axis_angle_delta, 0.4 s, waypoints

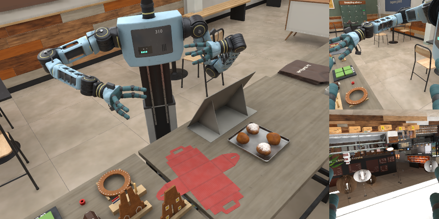R 506 -116 431, 53 82 -19, -83 56 10, 112, tips 19 -66 131, 19 66 131, -19 66 131, -19 -66 131. L 279 156 504, 5 -100 -7, -100 -4 -4, 112, tips 19 66 131, 19 -66 131, -19 -66 131, -19 66 131. Base. Camera 1357 -56 939, -83 5 -55, 13 99 -10

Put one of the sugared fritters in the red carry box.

right position: 0.5 4.0 -27.0; rotation: 0.22 0.74 -0.64 79.9; thumb: 0.0 0.0 0.0; index: 0.0 0.0 0.0; middle: 0.0 0.0 0.0; ring: 0.0 0.0 0.0
left position: 0.0 0.0 0.0; rotation: -0.89 -0.34 -0.31 0.1
base: 0.0 0.0 0.0
